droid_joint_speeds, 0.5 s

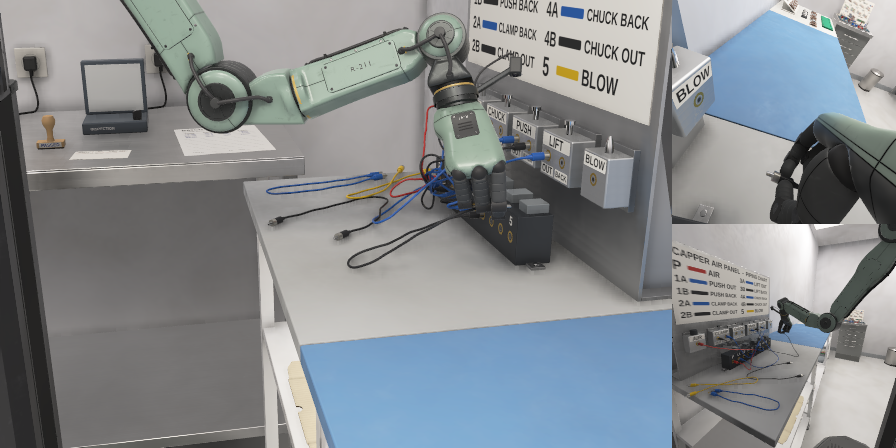R joints 17 24 86 -25 -96 83, 647 -245 110, 25 14 -96, -18 -97 -19, 0, tips 21 42 128, 25 66 131, 8 54 75, -13 52 67. Torso joints 764. Base. Camera 219 -1326 477, 17 93 -32, 98 -18 -1

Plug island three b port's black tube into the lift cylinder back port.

[-0.05, 0.26, -0.10, 0.31, -0.17, -0.22, 1.00, 0.001, -0.006, 0.004, 0.000, 0.006, 0.004, 0.000, 0.000, 0.000, 0.000, 0.000, 0.000, 0.000, 0.000, 0.000, 0.000]
